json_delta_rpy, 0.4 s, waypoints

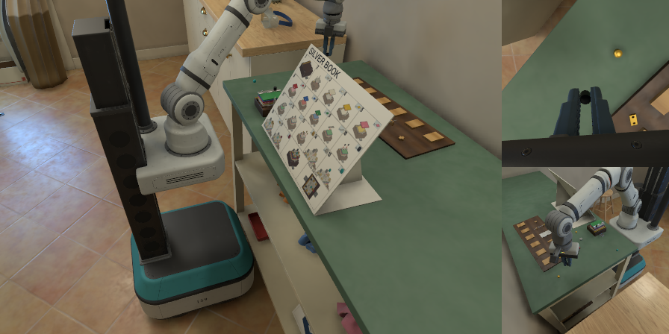R 686 193 945, 1 -1 -100, 75 -66 1, 11. Base. Camera -38 -1033 1506, 23 73 -64, 95 -31 -1

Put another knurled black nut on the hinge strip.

{"arm": {"position": {"x": -91.3, "y": -45.0, "z": 25.6}, "rotation": {"roll": -0.3, "pitch": 0.5, "yaw": 35.4}, "grip": 0.00}}
